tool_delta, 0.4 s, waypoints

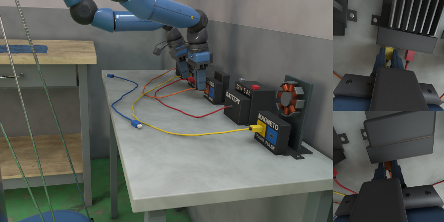R 134 272 1087, 14 99 3, 24 0 -97, 16. L 88 274 1271, 33 94 8, 24 0 -97, 16. Base. Camera 1162, 1 33 95, 100 -4 0

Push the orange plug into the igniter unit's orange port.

R518499494500500500484 L517500497500501500484 B499500500
